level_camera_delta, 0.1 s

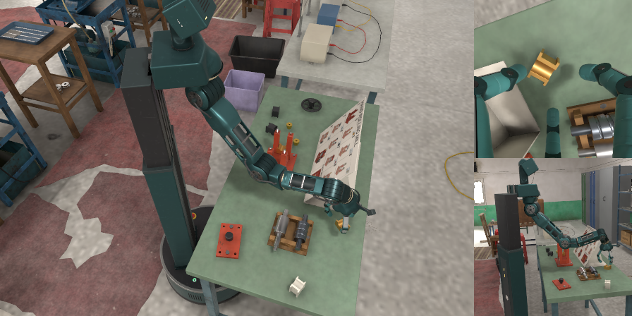R 365 1158 708, 7 100 -1, -91 6 -42, 73, tips 0 -45 153, 38 22 153, -39 22 152. Base. Camera 1233, -2 75 66, 100 2 0

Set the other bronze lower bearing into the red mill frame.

R500518502501502507501t500500500i500501500m500500500 B500500500
